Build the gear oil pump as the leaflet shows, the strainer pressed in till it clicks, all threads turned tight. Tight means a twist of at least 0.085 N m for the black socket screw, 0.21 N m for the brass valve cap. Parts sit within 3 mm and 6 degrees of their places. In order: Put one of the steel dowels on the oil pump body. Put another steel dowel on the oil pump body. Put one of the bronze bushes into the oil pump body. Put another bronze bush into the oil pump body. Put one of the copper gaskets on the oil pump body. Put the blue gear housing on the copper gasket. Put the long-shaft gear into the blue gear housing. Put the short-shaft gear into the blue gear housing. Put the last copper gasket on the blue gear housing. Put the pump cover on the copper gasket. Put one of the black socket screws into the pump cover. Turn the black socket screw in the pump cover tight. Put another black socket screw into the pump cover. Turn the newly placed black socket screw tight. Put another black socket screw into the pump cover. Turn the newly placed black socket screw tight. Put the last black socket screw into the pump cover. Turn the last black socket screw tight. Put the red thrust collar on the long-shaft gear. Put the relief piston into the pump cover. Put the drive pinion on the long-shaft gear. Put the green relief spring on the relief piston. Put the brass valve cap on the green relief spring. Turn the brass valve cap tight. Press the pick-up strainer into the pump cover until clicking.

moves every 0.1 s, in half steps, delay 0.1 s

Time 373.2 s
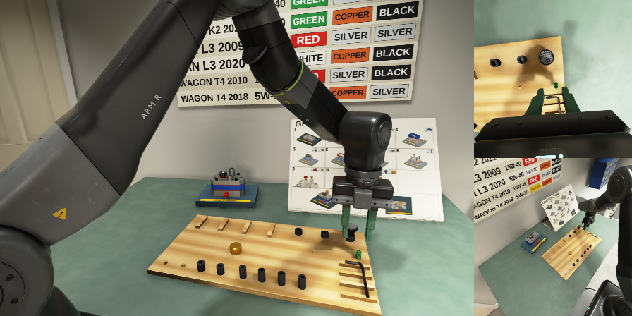C516 R564592382499600500595501468036e500470355

R501536494
R498516500
hold
R498498500
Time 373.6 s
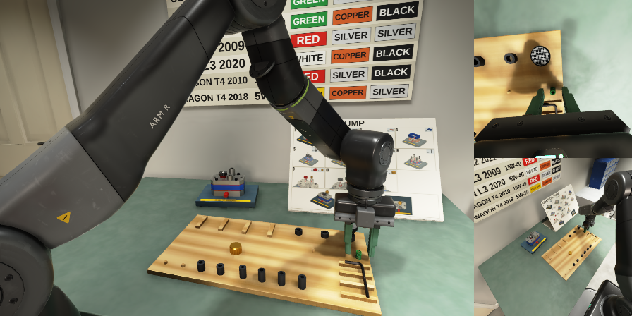C516 R565600381500600500595500469036e504475357

hold
hold
hold
R496498500
hold
R496498500
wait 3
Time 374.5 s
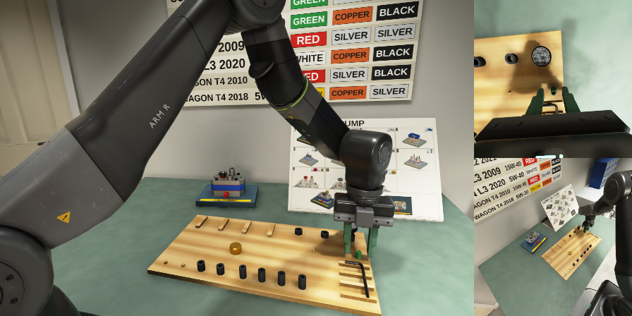C516 R565600381500600500595500469036e504475357

R498498498500500500472
R500496496
hold
R498498498
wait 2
